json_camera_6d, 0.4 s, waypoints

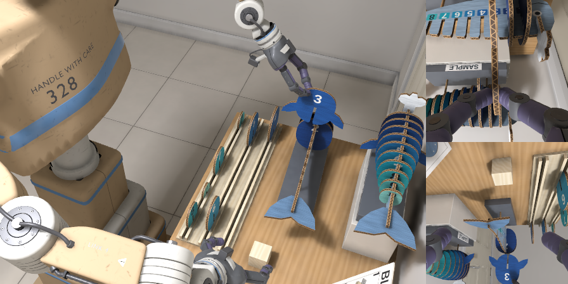R 56 218 895, 40 1 92, -84 -40 37, 89, tips 0 -53 146, 0 53 146. L 227 -129 1130, 62 69 38, 36 -68 64, 0, tips 0 8 145, 0 -9 146. Base. Camera 1007, 0 -69 -73
{"right": {"position": [0.056, 0.218, 0.895], "rotation": [-0.372, 0.915, 0.155, -0.837, -0.402, 0.371], "gripper": 0.089, "thumb": [0.000, -0.053, 0.146], "index": [0.000, 0.053, 0.146]}, "left": {"position": [0.227, -0.129, 1.130], "rotation": [-0.697, 0.263, 0.668, 0.361, -0.676, 0.643], "gripper": 0.000, "thumb": [0.000, 0.008, 0.145], "index": [0.000, -0.009, 0.146]}, "base": [0.000, 0.000, 0.000]}

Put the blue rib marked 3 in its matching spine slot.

{"right": {"position": [0.056, 0.217, 0.895], "rotation": [-0.373, 0.915, 0.154, -0.837, -0.403, 0.371], "gripper": 0.089, "thumb": [0.000, -0.054, 0.146], "index": [0.000, 0.053, 0.146]}, "left": {"position": [0.234, -0.126, 1.130], "rotation": [-0.703, 0.281, 0.653, 0.331, -0.684, 0.650], "gripper": 0.000, "thumb": [0.000, -0.004, 0.140], "index": [0.000, 0.008, 0.137]}, "base": [0.000, 0.000, 0.000]}
